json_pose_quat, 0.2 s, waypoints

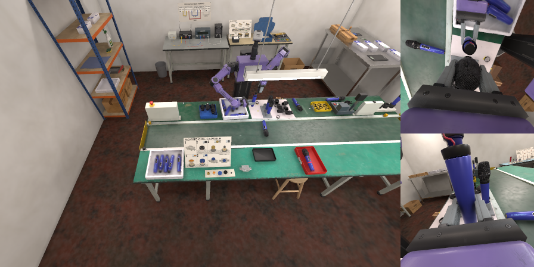R 460 -40 170, -4 100 -1, 100 4 0, 36. L 467 -7 341, -3 -1 -100, -100 5 2, 52. Base. Camera 1938 -713 1481, -63 3 -77, 7 100 -2
{"right": {"position": [0.460, -0.040, 0.170], "rotation": [0.509, -0.491, -0.512, -0.488], "gripper": 0.036}, "left": {"position": [0.467, -0.007, 0.341], "rotation": [0.012, 0.690, -0.723, -0.005], "gripper": 0.052}, "base": [0.000, 0.000, 0.000]}

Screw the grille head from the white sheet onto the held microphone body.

{"right": {"position": [0.461, -0.040, 0.170], "rotation": [0.509, -0.490, -0.512, -0.488], "gripper": 0.026}, "left": {"position": [0.463, -0.034, 0.336], "rotation": [0.012, 0.690, -0.724, -0.006], "gripper": 0.042}, "base": [0.000, 0.000, 0.001]}
